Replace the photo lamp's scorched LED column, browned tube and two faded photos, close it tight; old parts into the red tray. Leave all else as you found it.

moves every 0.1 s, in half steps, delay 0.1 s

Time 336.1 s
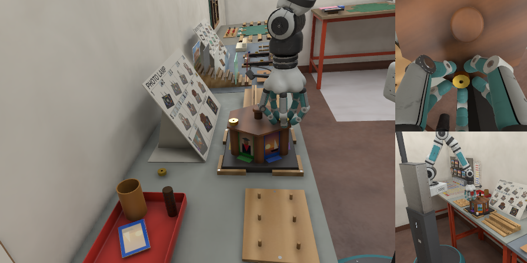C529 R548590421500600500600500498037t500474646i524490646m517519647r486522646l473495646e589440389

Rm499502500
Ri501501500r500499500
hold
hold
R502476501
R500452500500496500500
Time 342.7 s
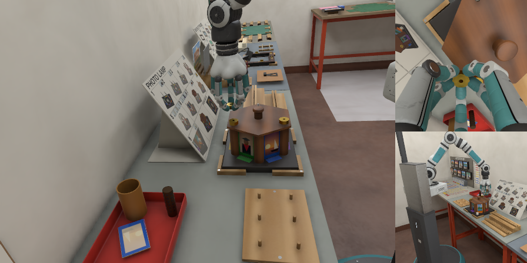C529 R516581440500600500491500400020t500482646i517494646m510514646r489515647l483494646e575449396

R583480552500432500500
R576482549501434498500
R559486539501446498500
R539490524500462500500
R520494510500480500500
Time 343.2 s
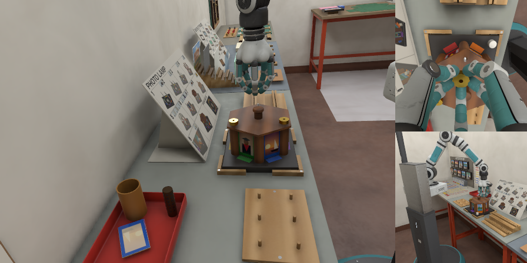C529 R536577453500600499546500411020t500482646i517494646m510514646r489515647l483494646e586445399

hold
hold
Ri483509490
R500502500
R502518501503500500500
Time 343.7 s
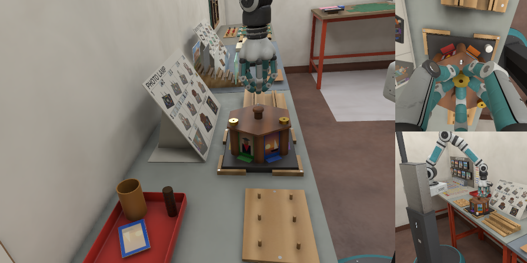C529 R537577453500600499551500414020t500482646i517494646m510514647r489515647l483494646e587444399

R502534501
R501544498
R501544498
R501534498
R503520500
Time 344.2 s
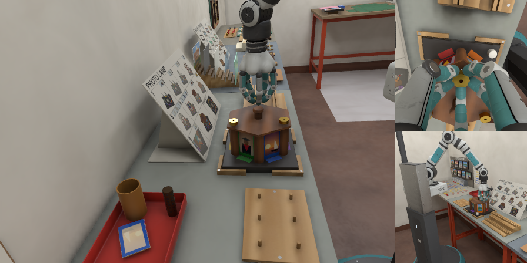C529 R537587454501600500551500414020t500482646i517494647m510514647r489515647l483494646e583448403

hold
R501500498
hold
hold
R500500500500544500500
R500500500500588500500
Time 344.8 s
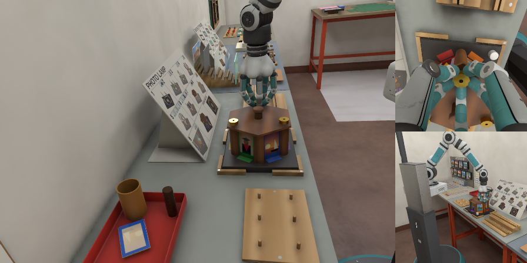C529 R537589454500600500547500412020t500482646i518494647m511514647r489515647l483494646e582449404

R501500498502604501500
R501500498502606501500
R501500498500606500500
R503500500500606500500
R503500500502606501500
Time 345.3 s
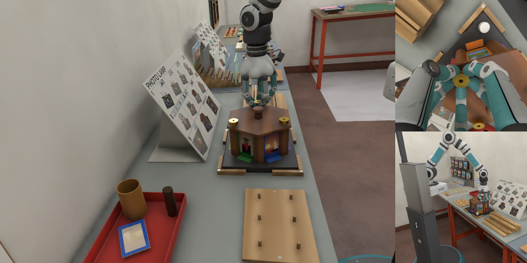C529 R537589454500600500453500411020t500482646i518494647m511514647r489515647l483495646e582449404

R501500498502606501500
R501500498500606500500
R501500498499606502500
R501500498500606500500
R501500498500606500500
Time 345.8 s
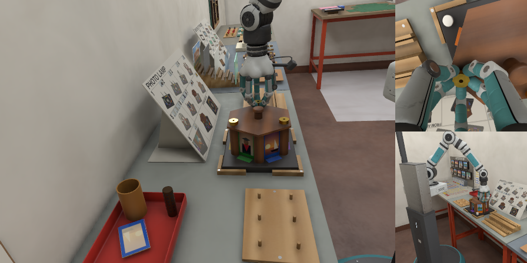C529 R537589454500600500400500491020t500482646i518494647m511514647r489515647l483495646e582449404

R501500498500604500500t500512494i483510489r513484488l518503489
R501500498502604501500
R501500498502606501500
R501500498499606502500
R501500498499606502500
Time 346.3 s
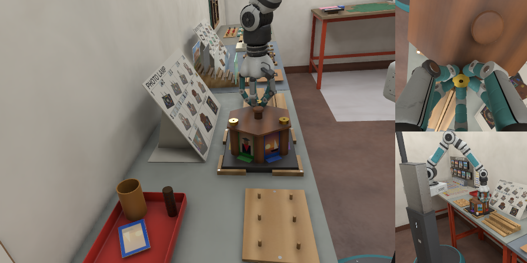C529 R537589454500600501438499578020t500482646i518494647m510514647r489515647l483494646e582449404

R501500498500606500500
R501500498500606500500
R501500498500606500500
R501500498500606500500
R501500498502604501500
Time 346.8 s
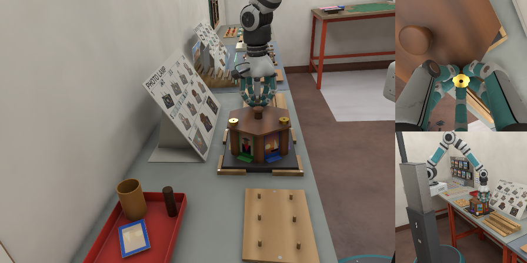C529 R537589454500600500532500595020t500482646i518494647m510514647r489515647l483494646e582449404

R501500498502604501500
R501500498500606500500
R500500500499606502500t500510494i485508491m490487491r511486490l515503491
R500500500500606503500t500504498i494504497m496494497r505494497l506501497
R501500498502606501500t500499500i501500500m501500500r501500500l501500500
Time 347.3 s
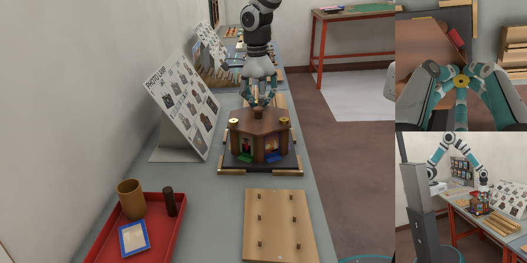C529 R537589454500600500597500525020t500482646i518494647m510514647r489515647l483494646e582449404

R501500498500606500500m501500500r500501500l499500500
R500500500500604500500t500499500m500501500
R500500500500550500500i500501499m500501499r499500499
R501500498500466500500t500498499i502500499m501502499r498501499l499498499
R501498498500412500500t500496499i504499499m502504499r497503499l497497499
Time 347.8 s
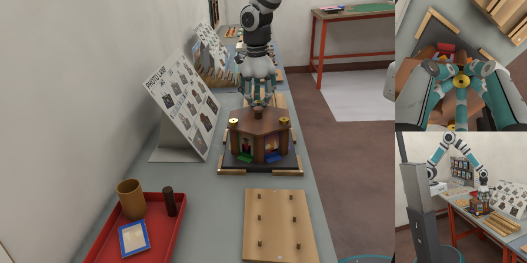C529 R537589454500600500591500458025t500480646i520493647m512516647r488517647l481494646e582449404

R500498500500396500500t500497500i504499500r497504500
R500498500500394500500l497499500
R503498500500394500500i501500501l498500501
R503498500500394500500r500501500
R503498500500394500500r501500500
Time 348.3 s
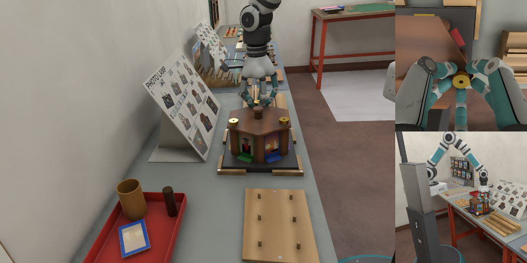C529 R537589454500600501586500551033t500476646i524493647m514519646r485520647l478492646e582449404

R501498498500396500500t500499501
R501498498500396500500t500499500
R501498498500394500500
R501498498500394500500
R501498498500394500500
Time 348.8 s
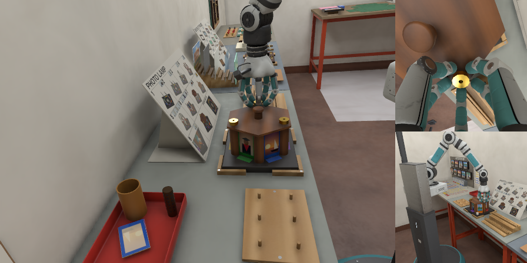C529 R537589454500600501504499600033t500475646i523493647m514519646r486520647l477492646e582449404

R503498500500394500500
R503498500500396500500
R501498498501396498500
R500498500501394498500
R500498500500394500500
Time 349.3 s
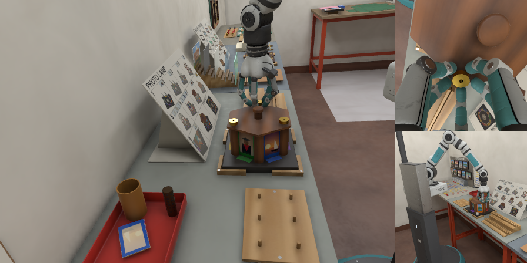C529 R537589454500600501418500558033t500475646i523493647m514519646r486520647l477492646e582449404

R503498500500394500500
R501498498500394500500
R501498498500396500500
R501498498501396498500
R501498498501394498500
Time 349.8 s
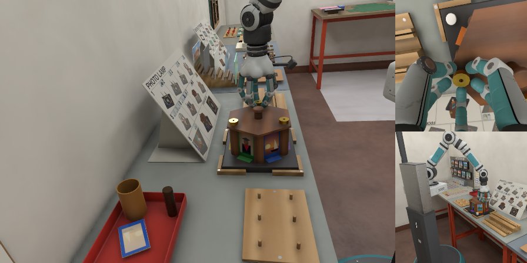C529 R537589454500600500407500463033t500475646i523493647m514519646r486520647l477492646e582449404

R501498498500394500500
R503498500500394500500
R503498500500394500500
R501498498500396500500
R501498498500396500500t500502500i496501499m499499500r502497499l502501500
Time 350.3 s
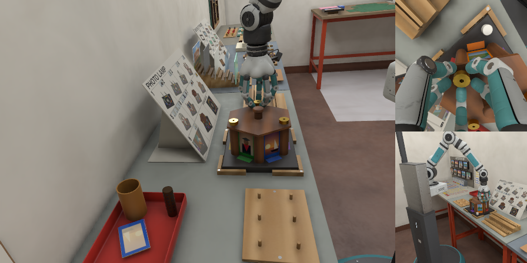C529 R537589454500600500480500402033t500475646i523493647m514519646r486520647l477492646e582449404

R501498498501394498500t500505500i494502499m497496500r504494499l505502500
R501498498501408498500t500509501m495493501r503495500l508503501
R501498498500448500500t500505500i495501500m496495500r502496500l505502500
Rt500505500i500499500m499498500r500501500l505502500
R503500500500498500500t500504498i495501498m497495497r504496498l505502497
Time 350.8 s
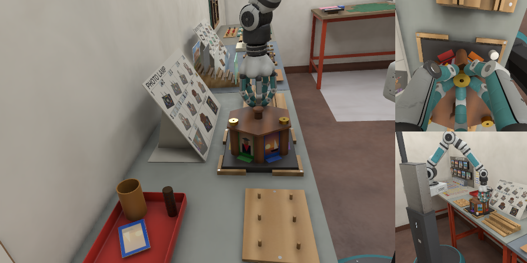C529 R537588454500600501550500414023t500481647i519494647m511516648r488516647l482494648e582449404

Rt500509495i488504493m493489493r509490493l512504493
R501500498500512500500t500510494i486505492m491487491r510487492l514504491
R503500500500552500500i488504494r509489493l513504493
R503498500500590500500m492488492l512503493
R501498498502604501500i488506493m491488492r509489493l513503493
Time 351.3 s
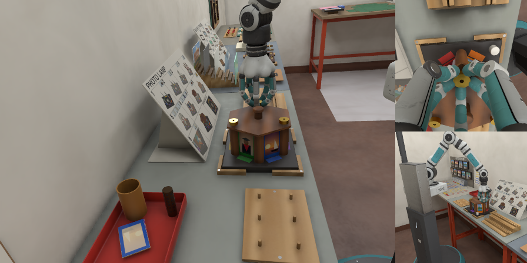C529 R537589454500600500527500404021t500482646i518493646m511515646r489515646l483495646e582449404

R501498498502606501500t500511494i486507491m489486490r510487491l516503491
R501498498499606502500t500513493i484508490m488485489r511486490l517504490
R501498498499606502500i484509490
R501498498500606500500l517504490
R501498498500604500500l517503490
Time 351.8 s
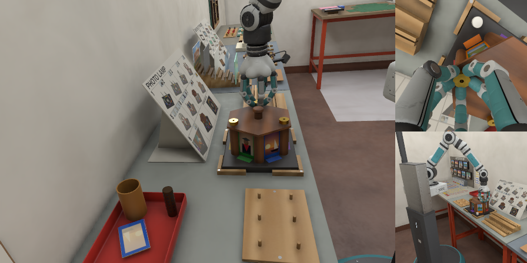C529 R537589454500600500434500425020t500482646i517493646m511515646r489515646l484495646e582449405

R501498498502604501500
R500498497502606501500
R500498497500606500500
R498498499500606500500
R498498499500606500500
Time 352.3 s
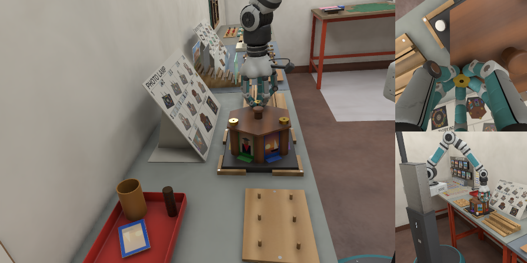C529 R537589454500600500401500514020t500482646i517494646m511515646r489514646l484495646e582449404

R498498499500606503500i485510490
R500498500500606503500
R500498500500606500500
R498498499500606500500
R498498499502604501500
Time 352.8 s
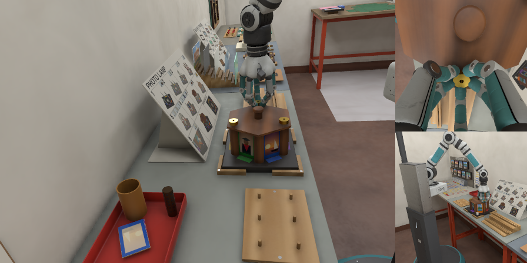C529 R537589454501600500458500591020t500482646i517494646m511515646r488514646l484495646e582449405

R499498502502604501500
R499498502502606501500
R499498502502606501500
R499498502500606503500
R499498502500606503500i486510491m489485490r513487490l518503490
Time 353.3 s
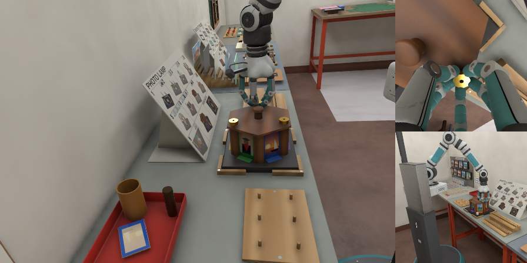C529 R537589453500600501553499585020t500483646i517494646m511515646r488514646l484495646e582449404

R502498501500606500500
R502498501500606500500t500510495i489507494m492488493r510490493l514502493
R502498501502606501500t500503498i496503498m497496498r503496498l505501498
R502498501502606501500t500499500i500499500m500500499r499500500l499500500
R502498501500604500500m500501500
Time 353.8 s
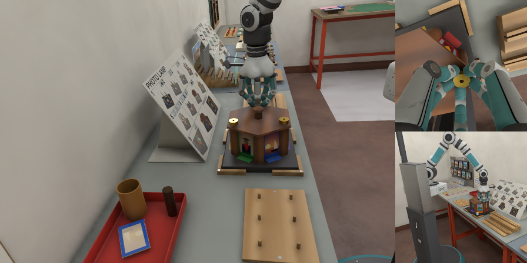C529 R537589454500600501600500501022t500482646i518494646m511516647r488515647l483495647e582449404

R502498501500600500500t500499500i501500500r500500499
R501498498500534500500m500501499r500500499l500499499
R501498498500450500500t500497499i503500499m502502499r499502499l498498499
R501498498500406500500t500496499i505500499m503504499r498503499l496498499
R503500500500396500500t500497500i503499500m502503500r498504500l497499500
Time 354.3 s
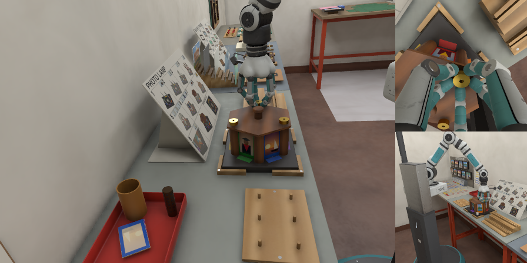C529 R537589454500600500598500479027t500479646i520493646m512518646r486517646l481494646e582449404

R503500500500394500500t500498500r499502500l497499500
R501498498500394500500t500499501m500500501r500501501
R501498498500394500500
R501498498500394500500t500499500
R503498500500396500500i501500500
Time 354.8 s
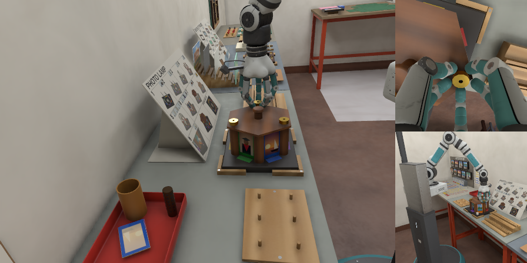C529 R537589454500600501571500570032t500476647i523492646m514520647r485519646l477493646e582449404

R503498500500396500500m501500500
R501498498500394500500
R501498498500394500500
R501498498500394500500
R501500498500394500500
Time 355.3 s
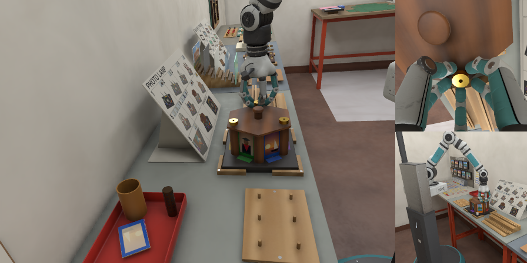C529 R537589454500600500480499598033t500476646i523492646m515520647r485519647l477493646e582449404

R501500498501396498500
R500498500501396498500
R501498498500394500500
R503498500500394500500
R503498500500394500500
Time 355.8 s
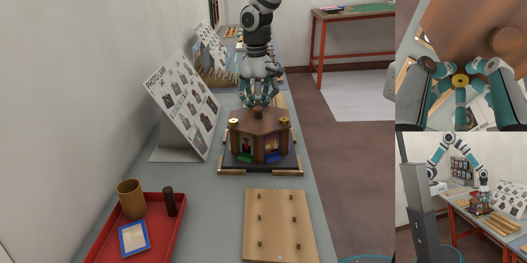C529 R537589454500600501407500537033t500476646i523492646m515520647r485519647l477493646e582449404

R501498498500394500500
R501498498501396498500
R501498498501396498500
R501498498500394500500
R503498500500394500500
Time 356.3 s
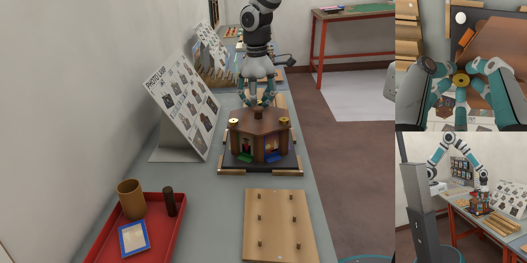C529 R537589454500600501418500442033t500476646i523492646m515520647r485519647l477493646e582449404

R503498500500394500500
R501500498500394500500
R501500498500396500500
R501498498501396498500t500503500i498501500m498497500r503498500l502501500
R501498498501394498500t500506500i494502500m496494500r505495500l505502500
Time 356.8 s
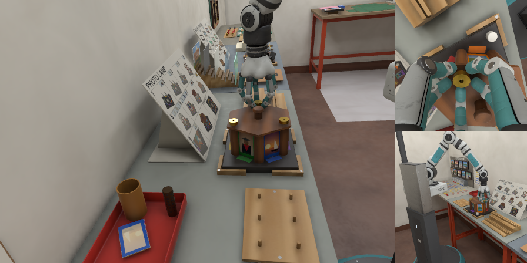C529 R537589454500600500504500400033t500476646i523492646m515520647r485519647l477493646e582449405

R501498498500414500500t500509501i491503501m494492500r506492500l509503501
R503498500500456500500t500504501i496501501m496496500r503496500l504501501
Rt500499500i500500499m500499499r500500499l505501500
Rt500505497i495501497m497494496r505495496l504501497
Rt500510495i488504494m493488493r509489493l511504494
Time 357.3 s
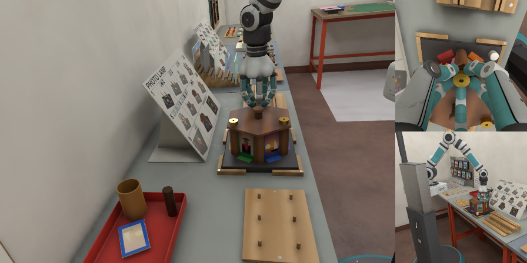C529 R537589454500600501551501414024t500480648i519494647m511517648r488516647l482494648e582449404

R502498501500520500500t500512494i485505493m491486492r511487492l513505492
R503498500500562500500
R501498498499594502500t500511495r510486492l514504493
R501498498500604503500t500512494i486506492m490486491r510485491l515503492
R501498498500604500500t500513493i484508490m488485489r511483489l517503490
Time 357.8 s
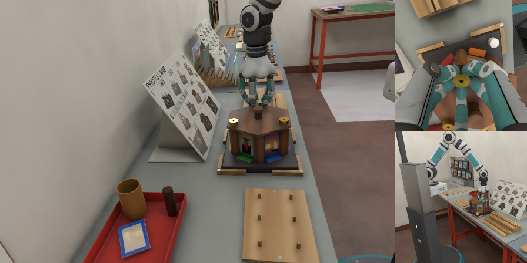C529 R537589454500600500503500400021t500482647i517493647m511515647r490516647l483496646e582449405

R501498498500606500500t500514492i482508489m487484488r511482488l518504489
R501498498500606500500i482509489m487484489
R501498498500606500500
R501498498500606500500i483509489l518504489
R501498498502606501500
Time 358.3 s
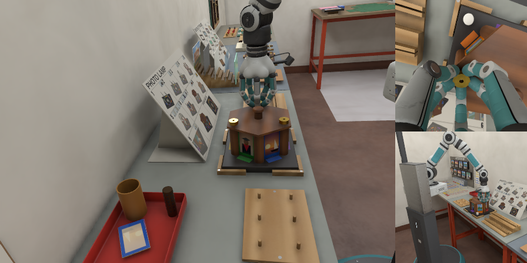C529 R537589454500600500418500443020t500482647i517493647m511515647r489515647l483496646e582449405

R501498498502606501500
R500498500500604500500
R500498500500604500500
R500498500500606500500
R500498500502606501500
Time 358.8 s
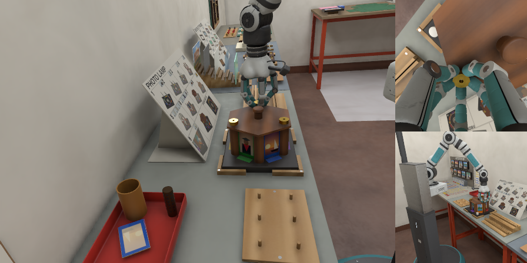C529 R537589454501600500407500537020t500482647i517494646m510515647r489515647l483495646e582449405

R500498500502606501500i484510489l519503489
R500498500500606503500
R500498500499606502500
R500498500500606500500
R500498500500606500500
